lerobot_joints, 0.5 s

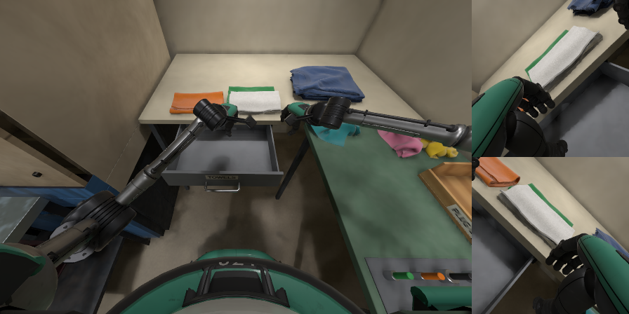R joints 84 60 -98 107 36 -39 60, 569 -197 921, 22 5 -97, 95 22 23, 50, tips 15 15 125, 21 79 125, 4 79 125, -13 79 122, -27 81 109. L joints 38 17 -43 101 9 -70 34, 563 17 921, 23 -6 -97, -94 23 -23, 50, tips 15 -14 124, 21 -79 125, 4 -79 125, -13 -80 121, -28 -82 109. Torso joints 288. Base. Head 0 49. Camera 107 1 1335, 60 0 -80, 0 -100 0
{"right_j1.pos": 84.3, "right_j2.pos": 60.2, "right_j3.pos": -98.2, "right_j4.pos": 106.5, "right_j5.pos": 36.3, "right_j6.pos": -39.4, "right_j7.pos": 60.4, "right_grip.pos": 52, "right_thumb_x.pos": 15.3, "right_thumb_y.pos": 14.5, "right_thumb_z.pos": 124.5, "right_index_x.pos": 21.3, "right_index_y.pos": 79.3, "right_index_z.pos": 125.2, "right_middle_x.pos": 3.7, "right_middle_y.pos": 78.9, "right_middle_z.pos": 125.4, "right_ring_x.pos": -12.9, "right_ring_y.pos": 79.3, "right_ring_z.pos": 121.6, "right_little_x.pos": -27.1, "right_little_y.pos": 81.4, "right_little_z.pos": 109.4, "left_j1.pos": 37.6, "left_j2.pos": 17.1, "left_j3.pos": -42.7, "left_j4.pos": 100.9, "left_j5.pos": 8.8, "left_j6.pos": -69.8, "left_j7.pos": 34.0, "left_grip.pos": 52, "left_thumb_x.pos": 14.9, "left_thumb_y.pos": -14.3, "left_thumb_z.pos": 124.2, "left_index_x.pos": 20.8, "left_index_y.pos": -79.2, "left_index_z.pos": 125.5, "left_middle_x.pos": 3.7, "left_middle_y.pos": -78.9, "left_middle_z.pos": 125.1, "left_ring_x.pos": -12.8, "left_ring_y.pos": -79.5, "left_ring_z.pos": 121.4, "left_little_x.pos": -27.6, "left_little_y.pos": -81.6, "left_little_z.pos": 109.3, "t1.pos": 288.5, "forward.pos": 0.0, "left.pos": 0.0, "turn_left.pos": 0.0, "pan.pos": 0.1, "tilt.pos": 48.7}

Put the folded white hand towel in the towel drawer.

{"right_j1.pos": 84.3, "right_j2.pos": 60.2, "right_j3.pos": -98.3, "right_j4.pos": 106.4, "right_j5.pos": 36.4, "right_j6.pos": -39.3, "right_j7.pos": 60.3, "right_grip.pos": 52, "right_thumb_x.pos": 15.0, "right_thumb_y.pos": 14.6, "right_thumb_z.pos": 124.5, "right_index_x.pos": 21.2, "right_index_y.pos": 79.0, "right_index_z.pos": 125.2, "right_middle_x.pos": 3.8, "right_middle_y.pos": 79.1, "right_middle_z.pos": 125.4, "right_ring_x.pos": -12.9, "right_ring_y.pos": 79.1, "right_ring_z.pos": 121.6, "right_little_x.pos": -27.1, "right_little_y.pos": 80.9, "right_little_z.pos": 109.4, "left_j1.pos": 37.6, "left_j2.pos": 17.1, "left_j3.pos": -42.7, "left_j4.pos": 100.7, "left_j5.pos": 8.8, "left_j6.pos": -69.8, "left_j7.pos": 34.0, "left_grip.pos": 52, "left_thumb_x.pos": 15.1, "left_thumb_y.pos": -14.0, "left_thumb_z.pos": 124.2, "left_index_x.pos": 20.8, "left_index_y.pos": -78.8, "left_index_z.pos": 125.5, "left_middle_x.pos": 3.8, "left_middle_y.pos": -78.2, "left_middle_z.pos": 125.1, "left_ring_x.pos": -12.7, "left_ring_y.pos": -79.1, "left_ring_z.pos": 121.5, "left_little_x.pos": -27.6, "left_little_y.pos": -81.1, "left_little_z.pos": 109.2, "t1.pos": 288.4, "forward.pos": 65.2, "left.pos": -3.8, "turn_left.pos": 0.1, "pan.pos": 0.1, "tilt.pos": 48.7}
